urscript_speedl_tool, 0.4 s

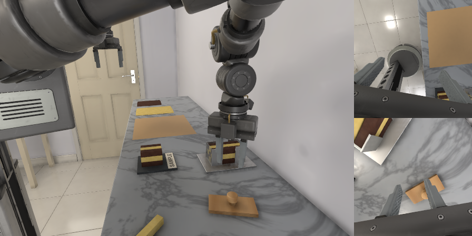R 130 261 447, 0 100 0, 88 0 -48, 44. L -329 29 973, 0 100 0, 98 0 -19, 110. Base. Camera 352, -1 30 95, 100 3 0

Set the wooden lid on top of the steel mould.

speedl(in_tool([-0.098, 0.031, 0.008, 0.01, 0.01, -0.60]), a=5) # right
rq_move(152) # right
speedl(in_tool([0.000, 0.000, 0.000, 0.00, 0.00, 0.00]), a=5) # left
rq_move(0) # left
set_base([0.000, 0.000, 0.000])
